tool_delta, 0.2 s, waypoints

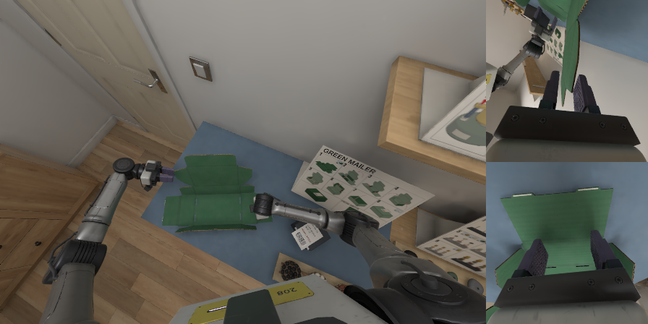R 78 816 72, -1 100 0, 14 0 -99, 70. L -315 682 202, 95 32 -6, -5 33 94, 26. Base. Head -12 69. Camera 851, 0 93 36, 100 0 0

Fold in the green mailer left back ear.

R448491499500501500500 L507505478492529485491 B500500500
